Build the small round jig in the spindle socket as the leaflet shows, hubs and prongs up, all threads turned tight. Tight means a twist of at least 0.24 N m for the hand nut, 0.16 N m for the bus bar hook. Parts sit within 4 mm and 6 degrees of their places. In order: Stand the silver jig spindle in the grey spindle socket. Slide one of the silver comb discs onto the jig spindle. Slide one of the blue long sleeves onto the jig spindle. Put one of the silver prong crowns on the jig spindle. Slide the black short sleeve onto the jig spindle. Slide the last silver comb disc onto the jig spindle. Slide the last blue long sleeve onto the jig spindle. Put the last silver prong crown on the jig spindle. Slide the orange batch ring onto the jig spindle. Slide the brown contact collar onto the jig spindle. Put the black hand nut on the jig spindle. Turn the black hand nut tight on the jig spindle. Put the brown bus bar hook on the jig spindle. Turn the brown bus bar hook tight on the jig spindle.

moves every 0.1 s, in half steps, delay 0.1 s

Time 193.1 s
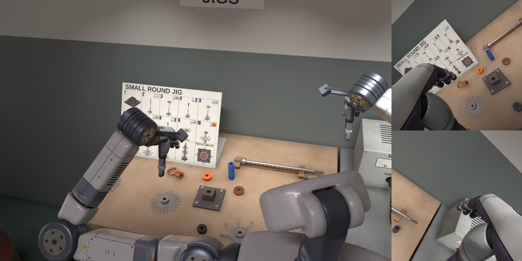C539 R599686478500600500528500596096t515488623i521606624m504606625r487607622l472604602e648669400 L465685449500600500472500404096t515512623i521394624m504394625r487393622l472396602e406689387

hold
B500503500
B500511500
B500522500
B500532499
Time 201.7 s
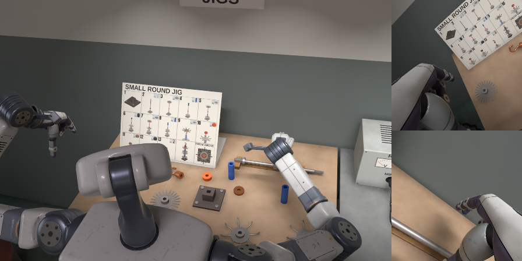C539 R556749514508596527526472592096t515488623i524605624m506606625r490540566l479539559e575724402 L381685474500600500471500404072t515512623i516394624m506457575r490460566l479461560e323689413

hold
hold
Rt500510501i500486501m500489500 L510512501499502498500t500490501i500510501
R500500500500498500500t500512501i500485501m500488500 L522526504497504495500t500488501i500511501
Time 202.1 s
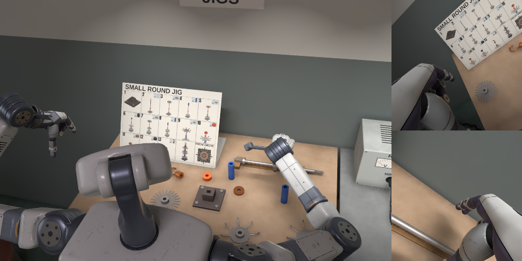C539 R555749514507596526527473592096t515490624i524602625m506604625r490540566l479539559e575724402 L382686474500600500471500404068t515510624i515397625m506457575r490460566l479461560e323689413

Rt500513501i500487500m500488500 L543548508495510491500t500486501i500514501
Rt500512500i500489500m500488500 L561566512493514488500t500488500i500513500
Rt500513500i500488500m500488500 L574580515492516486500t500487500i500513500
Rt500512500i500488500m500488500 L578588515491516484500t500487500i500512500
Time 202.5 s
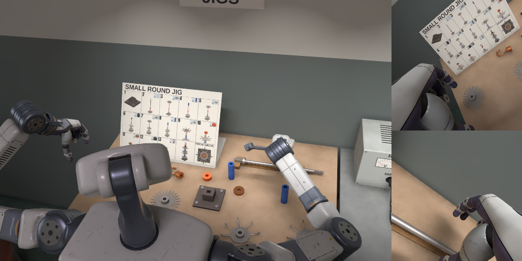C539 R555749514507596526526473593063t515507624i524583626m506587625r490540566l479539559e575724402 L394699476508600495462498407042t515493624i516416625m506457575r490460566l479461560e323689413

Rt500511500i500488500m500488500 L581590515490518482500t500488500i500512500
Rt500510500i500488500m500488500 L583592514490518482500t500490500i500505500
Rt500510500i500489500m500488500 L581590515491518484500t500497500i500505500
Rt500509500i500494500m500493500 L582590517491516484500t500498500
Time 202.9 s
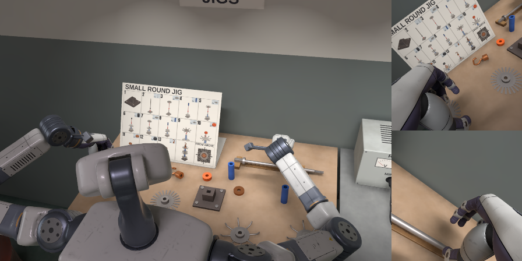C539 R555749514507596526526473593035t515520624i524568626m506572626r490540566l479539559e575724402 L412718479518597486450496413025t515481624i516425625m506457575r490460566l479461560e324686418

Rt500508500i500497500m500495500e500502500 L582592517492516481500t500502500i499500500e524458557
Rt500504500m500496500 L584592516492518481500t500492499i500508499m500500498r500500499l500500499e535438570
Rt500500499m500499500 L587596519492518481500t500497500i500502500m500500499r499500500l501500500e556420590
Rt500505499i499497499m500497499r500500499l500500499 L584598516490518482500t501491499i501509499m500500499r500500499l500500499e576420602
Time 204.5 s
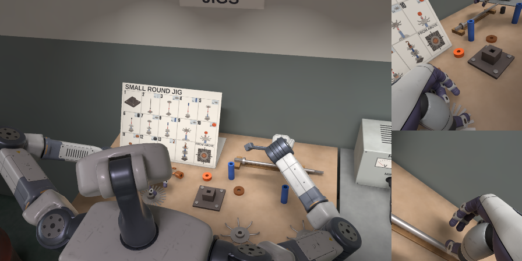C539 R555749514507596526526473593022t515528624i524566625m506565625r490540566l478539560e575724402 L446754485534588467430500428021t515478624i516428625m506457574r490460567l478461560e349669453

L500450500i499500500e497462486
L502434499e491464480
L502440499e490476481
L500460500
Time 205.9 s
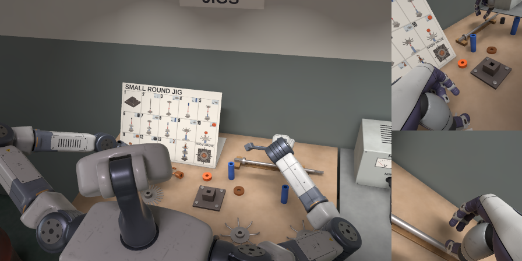C539 R556749514507596526526473593022t515528624i524566625m506565625r490540566l478539560e575724402 L443739486533589468431500427021t515479624i515428625m506457574r490460567l478461560e345662447

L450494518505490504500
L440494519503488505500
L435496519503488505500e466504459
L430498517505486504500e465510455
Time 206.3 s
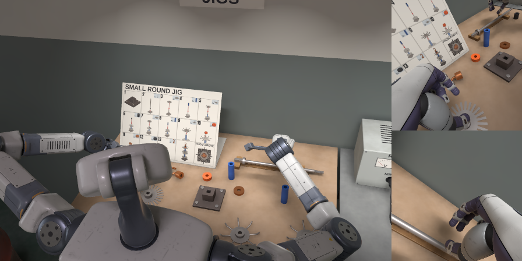C539 R555749514507596526526473593022t515528624i524566625m506565625r490540566l478539560e575724402 L430738490533591474438500422021t515479624i515428625m506457574r490460567l478461560e339663439

L429500516504486503500e459520449
L431504510501486502500
L435510506499486503500
L442514502498486501500e469544455
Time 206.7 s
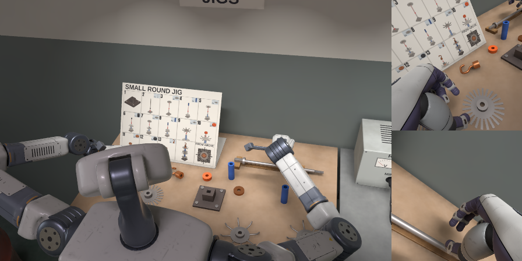C539 R555749514507596526526473593022t515528624i524566625m506565625r490540566l478539560e575724402 L416739493534591478446500416021t515479624i515428625m506457574r490460567l478461560e330670429

L453520498499488498500e474554460
L467526493498490496500e475564461
L484530491495494496500e483572473
L500532491494498494500e492574481
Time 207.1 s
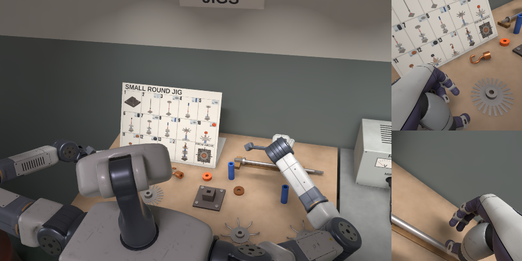C539 R555748514507596526526473593022t515528624i524566625m506565625r490540566l478539560e575724402 L409744492538590479453500412021t515479624i515428625m506457574r490460567l478461560e325683421

Re498504501 L515536490494502494500e499580494
L531532490494504494500e505576502
L545528491497508495500e514576513
L554526491497510495500e520572521
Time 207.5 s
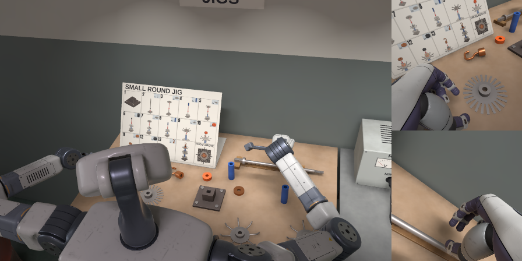C539 R555749514507596526526473593022t515528624i524566625m506565625r490540566l478539560e575724402 L415751490542587475450499413021t515479624i515428625m506457574r490460567l478461560e326699421

L563522491498512496500e527566529
L568516491499514498500e530554534
L568510491500516500500e534548538
L566506492500516500500e535542540
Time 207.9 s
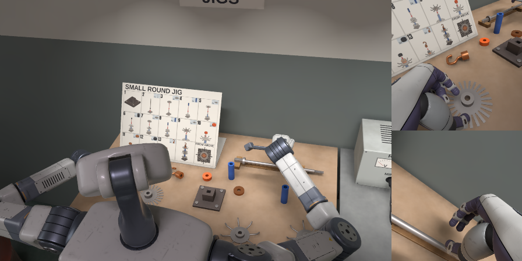C539 R555749514507596526526473593022t515528624i524566625m506565625r490540566l478539560e575724402 L428755488540586470442499419021t515479624i515428625m506457574r490460567l478461560e333712428

L562504494503514501500e534532538
L557502492503514501500e531522536
L550498491503512501500e529518532
L540498494504510503500e526514527
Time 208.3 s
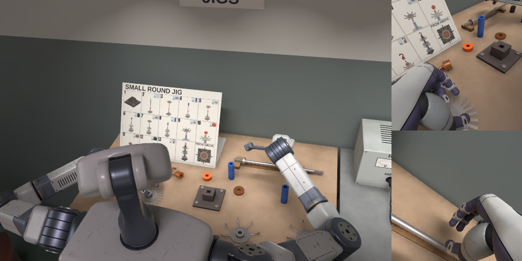C539 R555749514507596526526473593022t515528624i524566625m506565625r490540566l478539560e575724402 L440755486536587467434499425021t515479624i515428625m506457574r490460567l478461560e339717436

L532498496504508503500e519506522
L523498497503506501500
L512498498
hold
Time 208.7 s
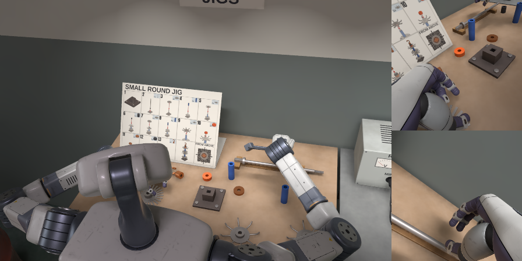C539 R556749514507596526526473593022t515528624i524566625m506565625r490540566l478539560e575724402 L446755485534588467430500428021t515479624i515428625m506457574r490460567l478461560e343719439

hold
R498516501
R499536503
R499550503
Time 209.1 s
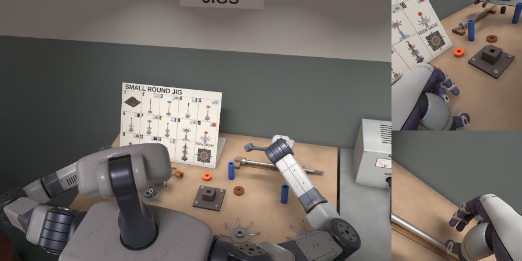C539 R555752515507596526526473593022t515528624i524566625m506565625r490540566l478539560e575725402 L446755485534588468430500428021t515479624i515428625m506457574r490460567l478461560e343719439

R499552503502502499500e493516495
R499544503
R500532500
R500518500
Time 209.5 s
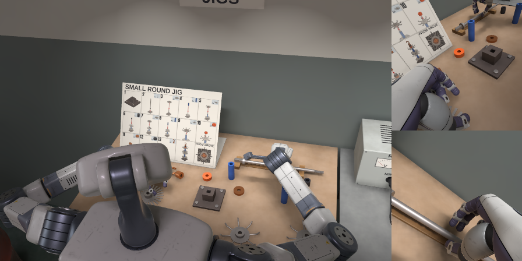C539 R555761515508596527527472592022t515528624i524566625m506565625r490540566l478539560e573728401 L446755485534588468430500428021t515479624i515428625m506457574r490460567l478461560e343719439

hold
hold
hold
R502500499500498500500t500505500i500495500m500495500 L487500505t500497500i500502500r500500499l500500499
L469500514t500493499i501506499m500500498r500500497l500500498
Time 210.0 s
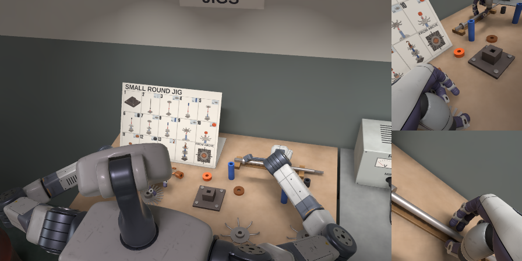C539 R555762515508596527527472592022t515529624i524566625m506565625r490540566l478539560e573729401 L445755485534588467430500428021t515478624i515428625m506457574r490460567l478461560e342718439

Rt500505500i500495500m500494500 L445502528t500498500i500502500m500499500r500500499l501500500
Rt500504500i500494500m500494500 L429500534t500502500i500499500m500500501r500500501
Rt500504500i500495500m500495500 L437500530498500501500t500504501
Rt500504500i500494500m500499500 L457500521
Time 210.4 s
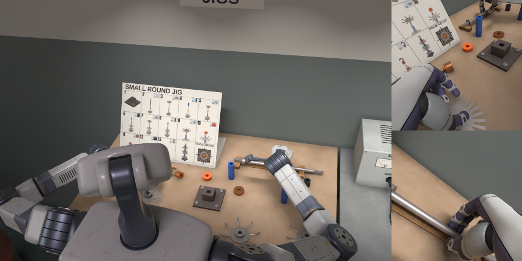C539 R555762515507596527526472592010t515534625i524559626m506558626r490540566l478539560e573729401 L433755491534588468431500428018t515476624i515429625m506457574r490460566l479461559e337714435

R500500500t500504498i499498499m500497498l500500499 L479500511
Rt501512496i499495498m500494497r500500498l501500498
Rt502518493i498492496m500491495r500500497l501500497
Rt502519493r500500497
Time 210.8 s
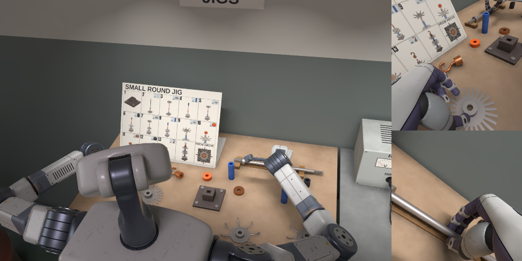C539 R555762515507596527526472592007t515535624i524557626m506557625r490540565l479539559e573729401 L429755493534588467430500428020t515478625i515429625m506457575r490460566l479461560e337713435

Rt502519493i498491497m499491496r500500497l501500497
Rr500500497
Rl501501498
R500498500r500500497l500500498
R500490500
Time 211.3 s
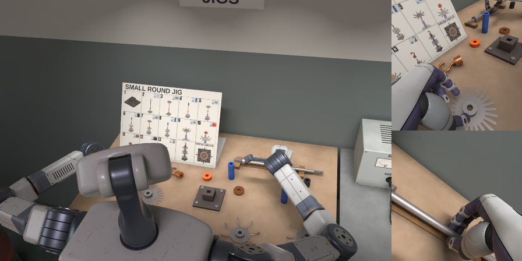C539 R555762515507596527526472592006t515535624i523557626m506557625r490540560l479540555e573729401 L429755493534588467430500428020t515478625i515429625m506457575r490460566l479461560e337713435

R500476500500502500500r500501497l500500498
R500448500
R495422498501498497500
R485408492506490490500r500501499l500501499 L499500498
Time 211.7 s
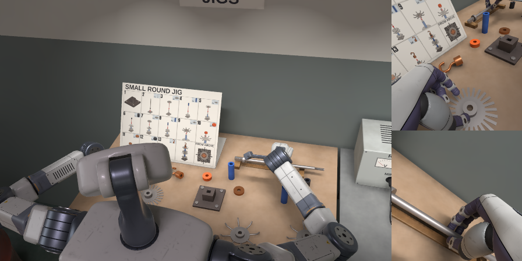C539 R555755515508596527527472592006t515535624i523557626m506557625r490541558l479540553e574725402 L429755493534588467430500428020t515478625i515429625m506457575r490460566l479461560e337713435

R472406486512482480500
R460416476519474467500e525474487
R450424470523468458500r499501499l500501499 L500500500
R443436467524464455500
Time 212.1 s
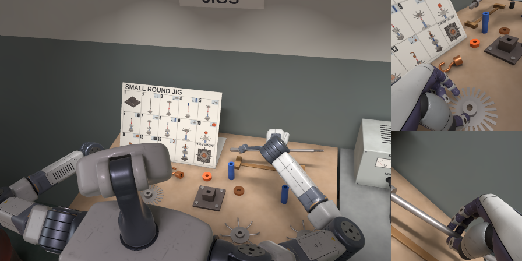C539 R549736512520590539506459591006t515535624i523557626m506557625r490541557l478541552e579720399 L429755493534588467430500428020t515478625i515429625m506457575r490460566l479461560e337713435

R441440466524462455500
R437448464525462457500
R436454462526464456500
R431464460525464454500
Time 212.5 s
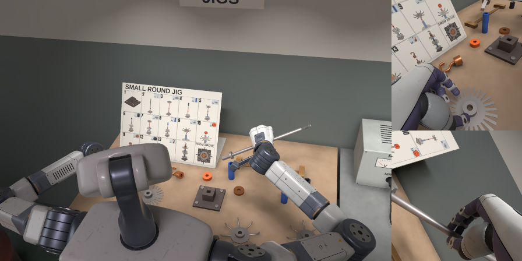C539 R537723505533572561468448579006t515535624i523557626m506557625r490542556l478541551e583718395 L429755493534588467430500428020t515478625i515429625m506457575r490460566l479461560e337713435

R427470458525462454500
R427474458524462455500
R426476456524464455500e511488487
R424478457525464457500e510484493
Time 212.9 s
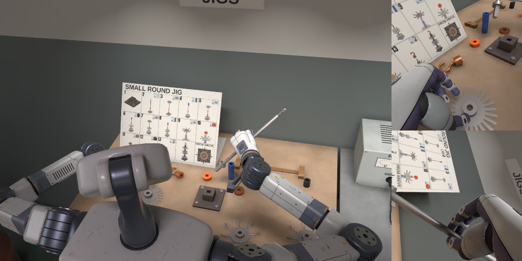C539 R522716497534547581432453556006t515535624i523557626m506557625r490542556l478541551e585717392 L429755493534588467430500428020t515478625i515429625m506457575r490460566l479461560e337713435

R427478458525462457500
R427480458524462455500
R427478458525464454500
R430480458525464457500
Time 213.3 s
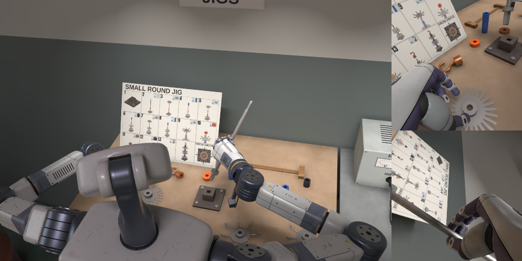C539 R505711488521521595408472527006t515535624i523557626m506557625r490542556l478541551e586713391 L429755493534588467430500428020t515478625i515429625m506457575r490460566l479461560e337713435

R434484463523464458500
R448500471518470465500
R464520479513480477500
R480532488508490489500
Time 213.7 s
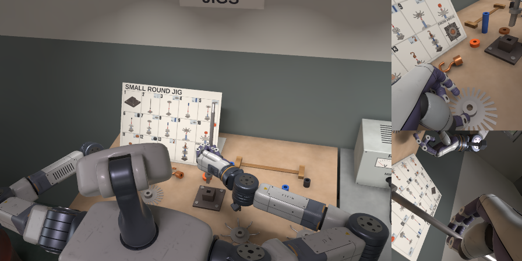C539 R492708482502502600400497502006t515535624i523557626m506557625r490542556l478541551e587709393 L429755493534588467430500428020t515478625i515429625m506457575r490460566l479461560e337713435

R491534496
R498522501
R500506500
Rt500518493r500501500
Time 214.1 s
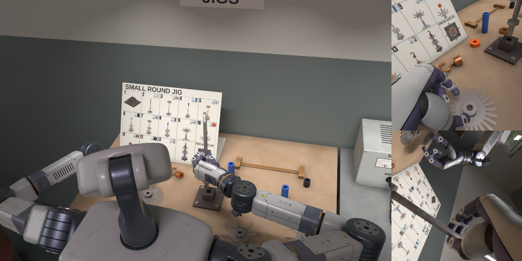C539 R490714481499500600400500499006t516535624i523557626m506557625r490542556l478541551e586713392 L429755493534588467430500428020t515478625i515429625m506457575r490460566l479461560e337713435

hold
hold
R500502500499500498500
R501506502498500496500
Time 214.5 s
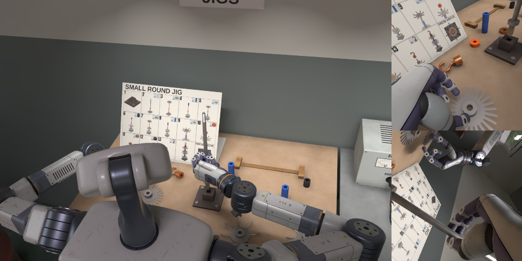C539 R490714480499500600400500499006t515536624i523557626m506557625r490543556l478541551e586713392 L429755493534588467430500428020t515478625i515429625m506457575r490460566l479461560e337713435

R501510502497498495500
R501512502495498496500
R503508501
R503504501499500498500
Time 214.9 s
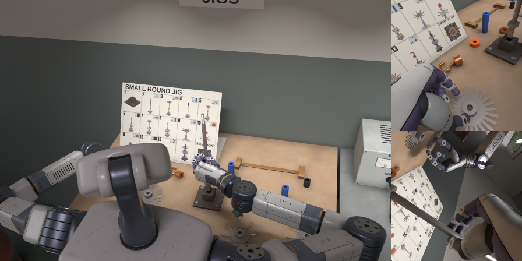C539 R490716481498502600400503498006t515536624i523557626m506557625r490543556l478541551e587711393 L429755493534588467430500428020t515478625i515429625m506457575r490460566l479461560e337713435

R500502500
R499506498
R499510498
R500512500
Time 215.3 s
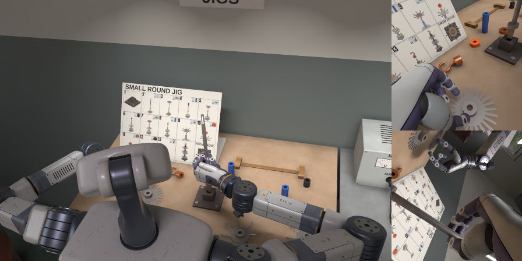C539 R490717481498503600400503498006t515536624i523557626m506557625r490543556l478541551e586712392 L429755493534588467430500428020t515478625i515429625m506457575r490460566l479461560e337713435

R500510500
R500510500
R500510500
R500512500t501518494i498490496m500492497
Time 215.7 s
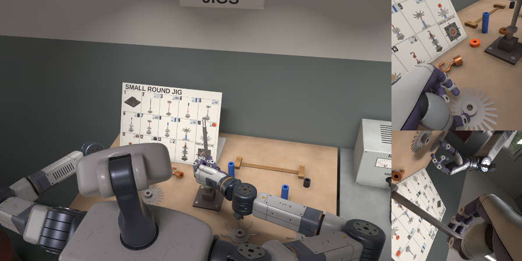C539 R490720481498502600400503498006t515536624i523557626m506557625r490543556l478541551e586714392 L429755493534588467430500428020t515478625i515429625m506457575r490460566l479461560e337713435

R500512500
R500510500
R500510500
R499512498
